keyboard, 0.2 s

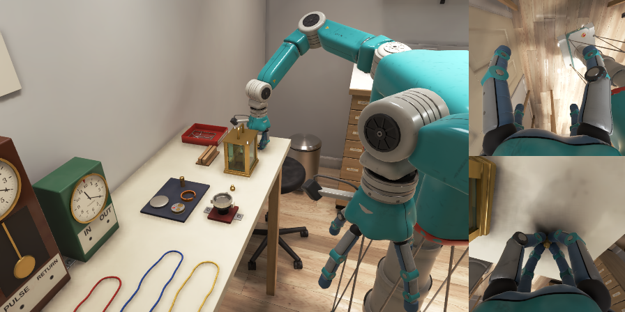R 69 592 1071, 0 100 0, 64 0 77, 10, tips 0 -12 122, 12 0 122, 0 12 123, -12 0 123. L 176 370 322, 0 100 0, -40 0 92, 126, tips 0 73 123, 73 0 123, 0 -73 123, -73 0 123. Base. Camera 604, -2 51 86, 100 3 0

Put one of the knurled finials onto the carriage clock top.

R> r11 q1 x10
